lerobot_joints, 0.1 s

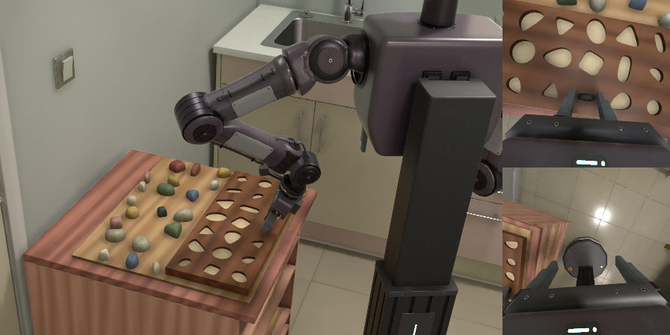R joints -1 1 -31 115 0 -113 31, 373 -44 983, 0 0 -100, 0 -100 0, 110. L joints -18 67 -50 126 -16 -79 -23, 194 305 852, 15 39 -91, 94 -34 0, 39. Torso joints 867. Base. Camera -1308 551 1915, 85 -11 -51, -10 -99 5
{"right_j1.pos": -1.2, "right_j2.pos": 0.9, "right_j3.pos": -31.0, "right_j4.pos": 114.9, "right_j5.pos": 0.3, "right_j6.pos": -113.5, "right_j7.pos": 30.7, "right_grip.pos": 100, "left_j1.pos": -18.1, "left_j2.pos": 66.9, "left_j3.pos": -50.4, "left_j4.pos": 125.9, "left_j5.pos": -16.2, "left_j6.pos": -78.7, "left_j7.pos": -22.9, "left_grip.pos": 36, "t1.pos": 867.5, "forward.pos": 0.0, "left.pos": 0.0, "turn_left.pos": 0.0}

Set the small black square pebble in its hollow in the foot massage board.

{"right_j1.pos": -1.2, "right_j2.pos": 0.9, "right_j3.pos": -31.0, "right_j4.pos": 114.9, "right_j5.pos": 0.3, "right_j6.pos": -113.5, "right_j7.pos": 30.7, "right_grip.pos": 100, "left_j1.pos": -23.3, "left_j2.pos": 66.7, "left_j3.pos": -44.1, "left_j4.pos": 128.0, "left_j5.pos": -17.9, "left_j6.pos": -79.7, "left_j7.pos": -23.5, "left_grip.pos": 36, "t1.pos": 867.5, "forward.pos": 0.2, "left.pos": 0.1, "turn_left.pos": 0.0}
